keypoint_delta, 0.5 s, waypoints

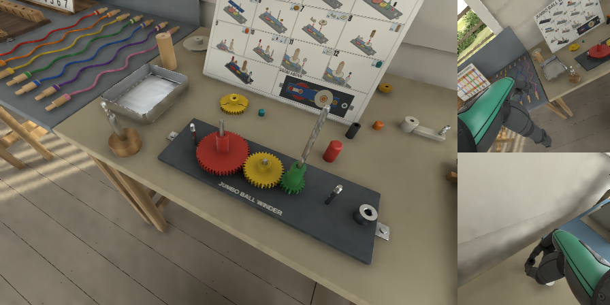R 611 307 430, -2 94 34, 100 0 6, 6, tips 15 31 124, 16 59 125, 6 45 65, -10 41 58, -22 41 52. L -448 51 204, 9 100 -4, -44 0 -90, 96, tips 15 12 123, 21 -106 124, 4 -106 125, -13 -107 122, -28 -104 102. Base. Head 0 34. Camera 355, 0 79 61, 100 0 0

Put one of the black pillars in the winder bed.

R432486475481500489466500501t500508498i501494498m500500499r500500500l500499500 L500500500 B500500500
